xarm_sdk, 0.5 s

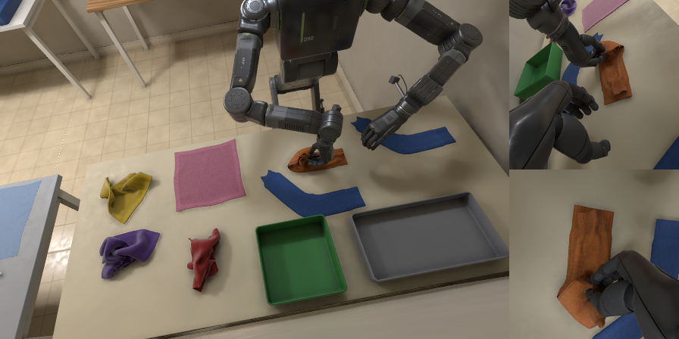R 408 -97 59, -35 -56 -75, 40 64 -66, 0, tips 17 47 122, 21 60 127, 3 53 124, -13 49 122, -28 51 109. L 419 131 111, 0 0 -100, -27 96 0, 50, tips 15 -14 124, 21 -79 125, 4 -79 125, -12 -79 122, -27 -81 110. Base. Camera 920 -311 910, -50 -1 -87, 15 98 -10
right.set_servo_cartesian([407.6, -96.5, 59.4, -138.9, 0.0, 148.0])
right.set_gripper_position(0)
right.move_thumb(17.3, 46.5, 121.6)
right.move_index(20.7, 60.1, 126.6)
right.move_middle(3.3, 53.0, 124.3)
right.move_ring(-12.6, 49.3, 121.8)
right.move_little(-28.0, 51.3, 109.3)
left.set_servo_cartesian([418.7, 130.7, 111.1, -179.8, -0.2, -164.5])
left.set_gripper_position(441)
left.move_thumb(15.3, -14.1, 124.1)
left.move_index(21.0, -78.6, 125.1)
left.move_middle(4.3, -79.3, 125.0)
left.move_ring(-12.4, -79.4, 121.6)
left.move_little(-27.4, -81.1, 109.6)
base.move(0.0, 0.0, 0.0)

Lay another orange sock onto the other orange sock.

right.set_servo_cartesian([409.7, -81.3, 40.2, -135.6, 0.0, 149.5])
right.move_thumb(19.3, 69.4, 109.4)
right.move_index(19.7, 37.9, 117.6)
right.move_middle(4.2, 46.6, 121.2)
right.move_ring(-12.6, 49.2, 121.8)
right.move_little(-27.9, 51.3, 109.3)
left.set_servo_cartesian([418.6, 130.9, 111.3, -179.9, -0.2, -164.5])
left.set_gripper_position(444)
left.move_thumb(15.5, -13.9, 124.1)
left.move_index(21.0, -78.8, 125.1)
left.move_middle(4.4, -79.4, 125.0)
left.move_ring(-12.4, -79.3, 121.6)
left.move_little(-27.3, -80.7, 109.5)
base.move(0.0, -0.1, 0.0)
